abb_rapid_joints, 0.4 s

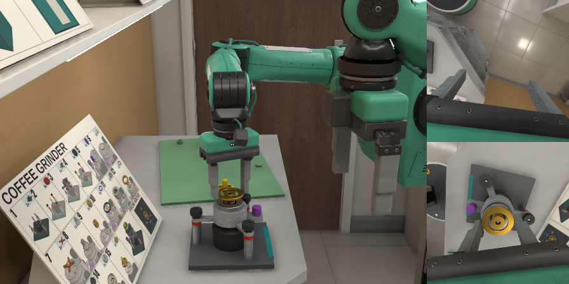R joints 97 -4 -89 80 -84 92 -20, 527 168 1019, 1 0 -100, 97 25 1, 56. L joints 166 79 -137 99 -74 116 -162, 430 559 1201, 0 0 -100, 0 100 0, 110. Torso joints 603. Camera 674 1087 1457, -12 -93 -34, -99 13 -3
T_ROB_R: MoveAbsJ [97.3,-4.3,-88.6,79.7,-83.6,92.0,-20.1], vmax, fine, tool0;
T_ROB_R: g_MoveTo 55.8;
T_ROB_L: MoveAbsJ [166.0,79.2,-137.0,99.2,-73.9,115.8,-161.9], vmax, fine, tool0;
T_ROB_L: g_MoveTo 110.0;
Set_torso [602.5];

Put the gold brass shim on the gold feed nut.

T_ROB_R: MoveAbsJ [96.6,-4.2,-89.1,80.0,-84.2,91.3,-19.9], vmax, fine, tool0;
T_ROB_R: g_MoveTo 49.9;
